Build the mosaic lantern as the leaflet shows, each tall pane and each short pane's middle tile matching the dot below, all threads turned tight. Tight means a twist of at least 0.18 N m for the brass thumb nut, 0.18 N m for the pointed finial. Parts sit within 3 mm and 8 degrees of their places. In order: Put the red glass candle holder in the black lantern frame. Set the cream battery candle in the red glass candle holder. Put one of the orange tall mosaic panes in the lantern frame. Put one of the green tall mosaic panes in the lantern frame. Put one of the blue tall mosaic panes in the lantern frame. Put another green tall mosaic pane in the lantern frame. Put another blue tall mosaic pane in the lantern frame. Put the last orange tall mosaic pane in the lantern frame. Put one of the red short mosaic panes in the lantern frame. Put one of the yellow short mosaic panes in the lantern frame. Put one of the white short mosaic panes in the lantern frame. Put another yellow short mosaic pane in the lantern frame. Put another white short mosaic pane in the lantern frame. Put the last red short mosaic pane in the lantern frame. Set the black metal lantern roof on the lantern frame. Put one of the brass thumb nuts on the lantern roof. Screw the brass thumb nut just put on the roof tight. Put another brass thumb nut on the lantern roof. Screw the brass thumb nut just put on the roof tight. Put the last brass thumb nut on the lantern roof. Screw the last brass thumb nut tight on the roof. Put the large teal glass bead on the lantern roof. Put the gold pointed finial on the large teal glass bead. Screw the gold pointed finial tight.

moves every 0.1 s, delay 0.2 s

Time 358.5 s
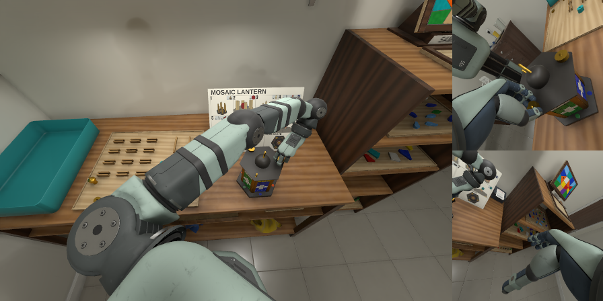C553 R599567269500600500554500584081t513490603i518589604m503590605r489590602e600528185 L550632337500600499568501573013t518474604i522450605m502448605r492466549e509571314 E533553

hold
Lt497484495i497507498m502509496
Lt501500500i500499500m500501500r500500501
Lt500501500m500499500
hold
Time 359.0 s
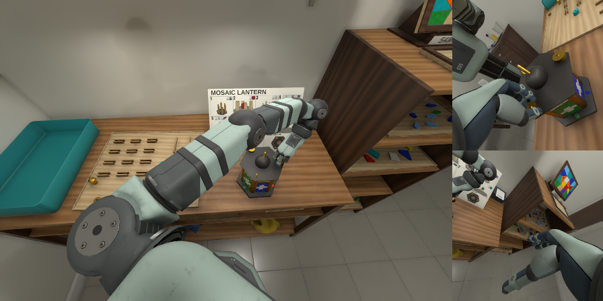C553 R599568269500600500554500584081t513490603i518589604m503590605r489590602e600528185 L550632336500600499569501572015t518475605i522449605m503447606r492465548e509571314 E533553

Li500500499m500499500
Lt499500500m500499500
Lt499504500i500496500m499495500
Lt496508499i499491500m501491499r500501503
Lt494509499i498489500m502493499r500501505
Lt496505500i498494501m503496500r500501505
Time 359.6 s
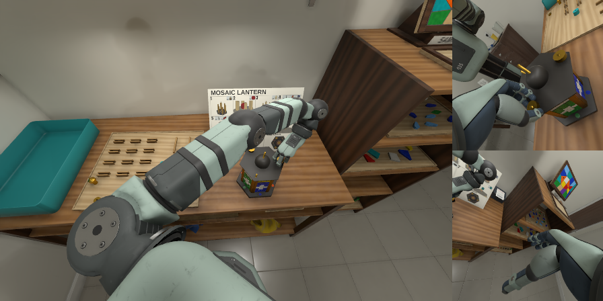C553 R599568269500600500554500584081t513490603i518589604m503590605r489590602e600528185 L550632336500600499569500572022t518479605i522445605m502443606r492465548e509571314 E533553

Lt498501501r500500504
hold
Lt499499500
L498499499r500500501
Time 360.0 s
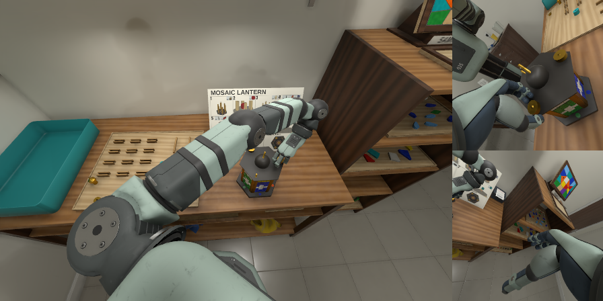C553 R599568269500600500554500584081t513490603i518589604m503590605r489590602e600528186 L550632336500600499569500572035t513485605i520437606m505437605r492466554e509571314 E533553

hold
L498499499
L498498499
L498497499
L498497499
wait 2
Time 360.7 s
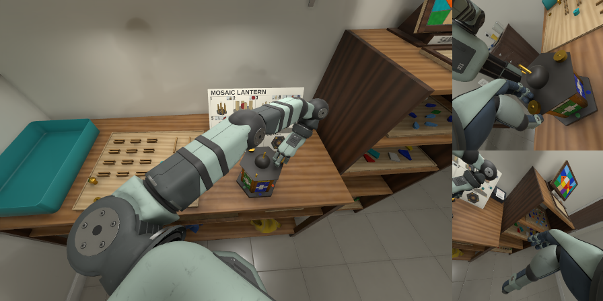C553 R599568269500600500554500584081t513490603i518589604m503590605r489590602e600528185 L550631336500600499569500572034t513484604i520437606m505437605r492466556e509570314 E533553

L497499499
hold
hold
hold
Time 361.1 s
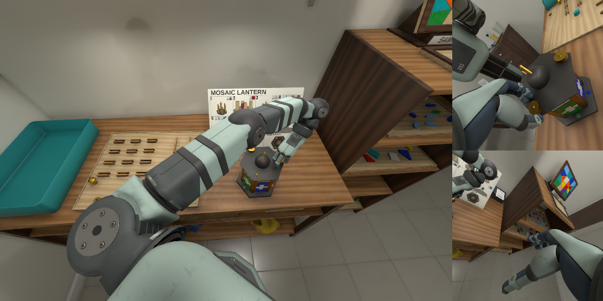C553 R599568269500600500554500584081t513490603i518589604m503590605r489590602e600528185 L550631336500600499569501572034t513484604i520437606m505437605r492466556e509570314 E533553

L498488499t500502500i500498500m500498500
L498475499
L498464499
L495459499500498500500
L479465503500489500500
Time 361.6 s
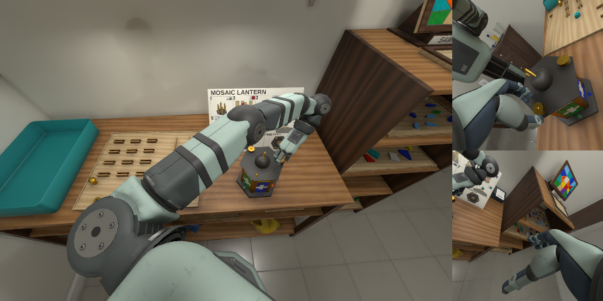C553 R599568269500600500554500584081t513490603i518589604m503590605r489590602e600528185 L550624336500600499569500572037t513485604i520435606m505435605r492466556e508564314 E533553

L462477507500479500500
L450488510500473499500
L446496510500470499500
L446499509499469500500
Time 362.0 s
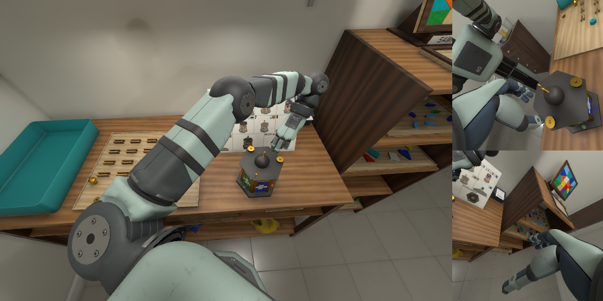C553 R599568269500600500554500584081t513490603i518589604m503590605r489590602e600528186 L539611339500600500551500586038t513486604i520435606m505435605r492466556e493546319 E533553

L448500508499470500500
L447500509500470500500
L447500510500470500500
L448500509500470500500
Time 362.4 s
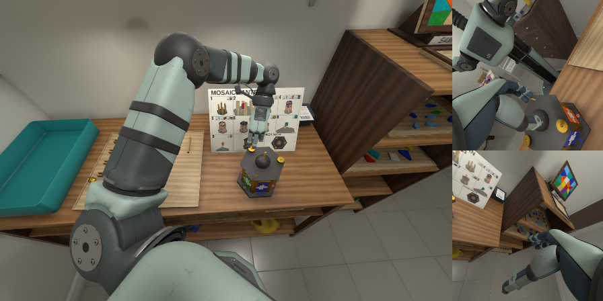C553 R600568269500600500554500584081t513490603i518589604m503590605r489590602e601528185 L516611343501600500506500600038t513486604i520435606m505435605r492466556e472533321 E533553

L447500509500470501500
L447499510499470501500
L448499510499470500500e453496491
L448500509500470500500e454497487
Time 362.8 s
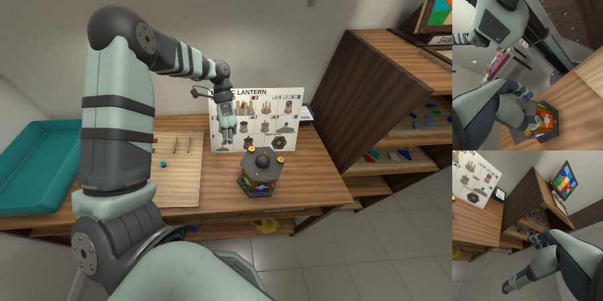C553 R600567269500600500554500584081t513490603i518589604m503590605r489590602e601528185 L493611348501600500460500592038t513486604i520435606m505435605r492466556e453527318 E533553

L447500509500470501500e457498485
L448499509500470501500e461499485
L449500510500470501500
L449500510500470501500
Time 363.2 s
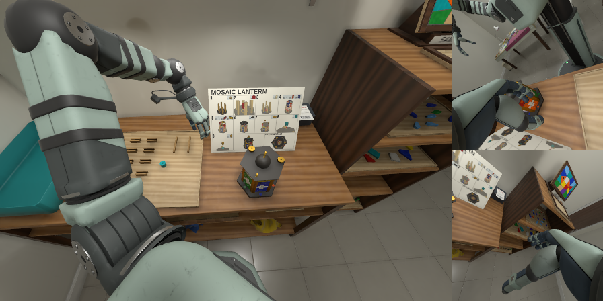C553 R600567269500600500554500584081t513490603i518589604m503590605r489590602e601527186 L469610353501600500422500563038t513486604i520435606m505435605r492466556e433526311 E533553

L449500509500470500500
L448504505500470500500e478502485
L448508499500470501500e491499490
L452512492500472501500e497498494
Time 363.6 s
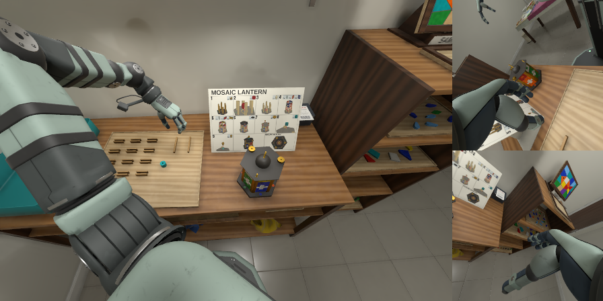C553 R600567269500600500554500584081t513490603i518589604m503590605r489590602e601528186 L446611357501600500402501521038t513486604i520435606m505435605r492466556e420527303 E533553

L457516485500474501500e497499496
L461520480500477501500e498501499
L462523476500479501500e499504504
L465524475500480500500e499508509
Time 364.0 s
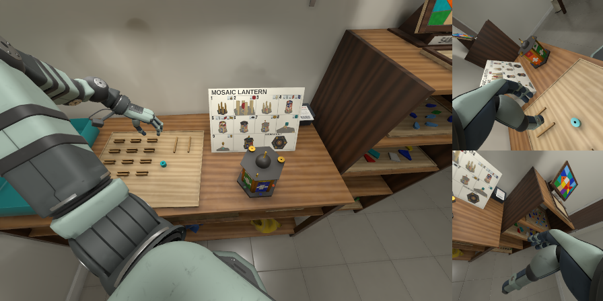C553 R600567269500600500554500584081t513490603i518589604m503590605r489590602e601528186 L425617353500600500402500478038t513486604i520435606m505435605r492466556e418527301 E533553

L466524474500481500500e497513512
L466524474500481501500e495517513
L467525473500481500500e492522513
L467525473500481500500e486524508
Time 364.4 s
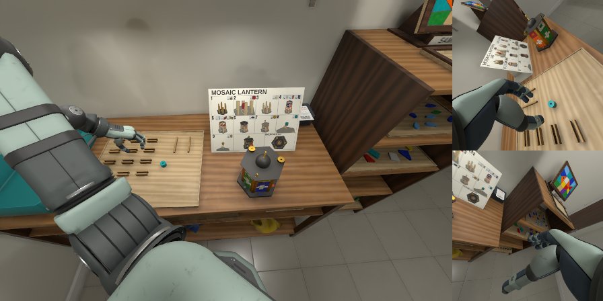C553 R600567269500600500554500584081t513490603i518589604m503590605r489590602e601528186 L410628342500600500414500450038t513486604i520435606m505435605r492466556e417532306 E533553

L467524474500481501500e483524503
L467524474500481501500e481526500
L467524473500481500500e478526495
L467524473500481500500
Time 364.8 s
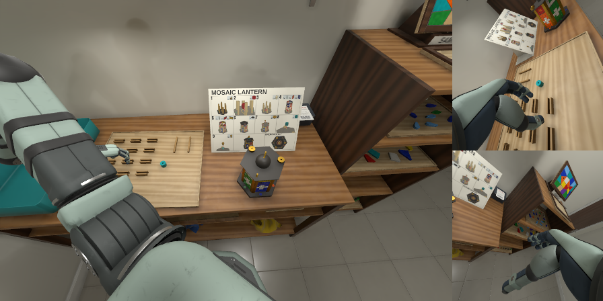C553 R600567269500600500554500584081t513490603i518589604m503590605r489590602e601528186 L395639331500600500433500426038t513486604i520435606m505435605r492466556e409543308 E533553

L467524474500481500500
L467525474500481501500
L469525475500482501500e484535493
L474524478500485501500e488538496
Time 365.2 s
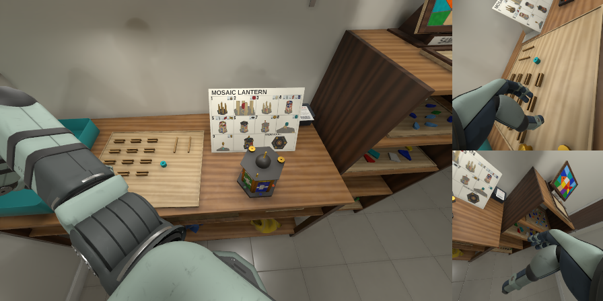C553 R600567269500600500554500584081t513490603i518589604m503590605r489590602e601528186 L380651320500600500457500410038t513486604i520435606m505435605r492466556e400556303 E533553

L480522484500489501500
L489520491500493500500
L497517496
L500509498
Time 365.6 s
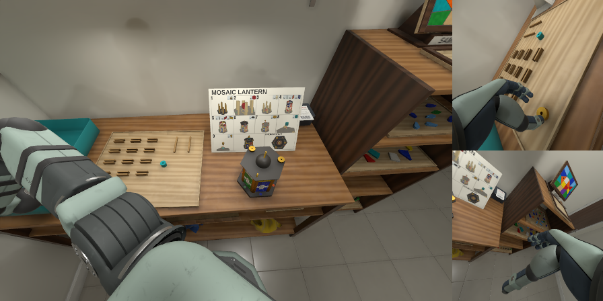C553 R600567269500600500554500584081t513490603i518589604m503590605r489590602e601528186 L369661312500600499477499403038t513486604i520435606m505435605r492466556e395570301 E533553

L501502499
hold
hold
hold
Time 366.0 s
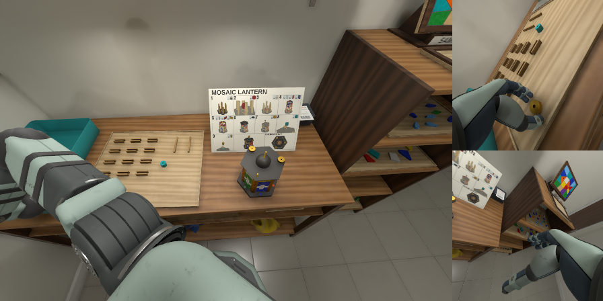C553 R600567269500600500554500584081t513490603i518589604m503590605r489590602e601528186 L369665311500600499478499403038t513486604i520435606m505435605r492466556e395572300 E533553

hold
hold
L502499499
L503499499
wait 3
